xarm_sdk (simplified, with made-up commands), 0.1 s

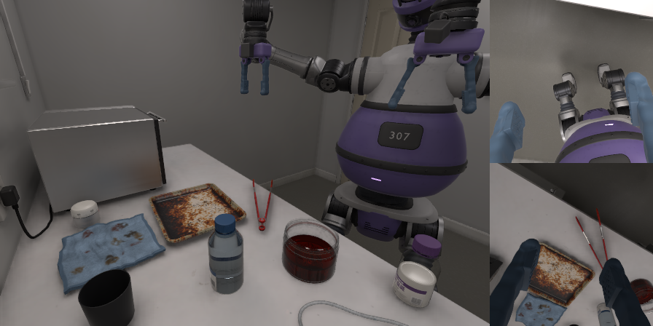R 408 -399 307, 1 0 -100, 16 99 0, 62. L 479 23 294, 0 0 -100, 0 -100 0, 100. Camera 1048 -32 346, -79 -50 -35, -53 85 0
right.set_servo_cartesian([407.6, -399.1, 306.6, -179.8, 0.4, 171.0])
right.set_gripper_position(527)
left.set_servo_cartesian([478.6, 22.7, 294.3, -180.0, 0.0, 0.0])
left.set_gripper_position(850)

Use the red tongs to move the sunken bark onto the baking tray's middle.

right.set_servo_cartesian([425.7, -386.4, 298.6, -179.7, 1.4, 162.0])
left.set_servo_cartesian([478.7, 22.8, 294.4, -180.0, 0.0, 0.0])
